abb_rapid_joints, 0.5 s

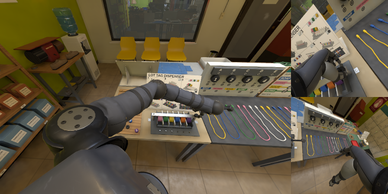R joints 110 54 -73 103 -99 95 -133, 533 -258 504, 0 0 -100, 100 0 0, 96, tips 15 -12 123, 21 106 124, 4 106 125, -13 107 122, -28 104 102. L joints 74 12 -96 66 43 -84 108, 654 91 100, 1 -1 -100, -72 -69 0, 22, tips 22 -19 125, 15 -70 125, 6 -44 74, -10 -40 66, -21 -39 59. Torso joints 768. Base. Head 46 45. Camera 107 55 681, 49 51 -71, 72 -70 0
T_ROB_R: MoveAbsJ [110.1,54.5,-73.1,103.2,-98.8,95.1,-133.0], vmax, fine, tool0;
T_ROB_R: g_MoveTo 96.0;
T_ROB_R: Set_thumb [14.9,-12.0,123.1];
T_ROB_R: Set_index [21.1,105.7,124.2];
T_ROB_R: Set_middle [3.9,106.3,125.3];
T_ROB_R: Set_ring [-12.5,106.7,121.6];
T_ROB_R: Set_little [-28.1,104.4,102.2];
T_ROB_L: MoveAbsJ [74.4,11.5,-96.3,65.7,43.0,-83.7,107.5], vmax, fine, tool0;
T_ROB_L: g_MoveTo 22.4;
T_ROB_L: Set_thumb [21.9,-19.4,124.9];
T_ROB_L: Set_index [15.2,-69.7,125.0];
T_ROB_L: Set_middle [6.5,-44.0,74.2];
T_ROB_L: Set_ring [-9.6,-40.3,65.7];
T_ROB_L: Set_little [-21.0,-38.8,59.4];
Set_torso [767.7];
Set_base [0.0,0.0,0.0];
Set_head [45.9,45.5];

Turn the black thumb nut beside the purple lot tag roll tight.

T_ROB_R: MoveAbsJ [110.1,54.4,-73.1,103.2,-98.8,95.2,-133.0], vmax, fine, tool0;
T_ROB_L: MoveAbsJ [75.1,12.8,-97.7,67.4,44.0,-83.9,108.5], vmax, fine, tool0;
T_ROB_L: g_MoveTo 7.1;
T_ROB_L: Set_thumb [10.2,-26.6,123.2];
T_ROB_L: Set_index [14.8,-69.6,125.0];
T_ROB_L: Set_middle [6.4,-44.0,74.2];
T_ROB_L: Set_ring [-9.6,-40.4,65.1];
T_ROB_L: Set_little [-20.8,-38.8,59.4];
Set_base [-0.1,0.0,0.1];
Set_head [45.8,45.5];
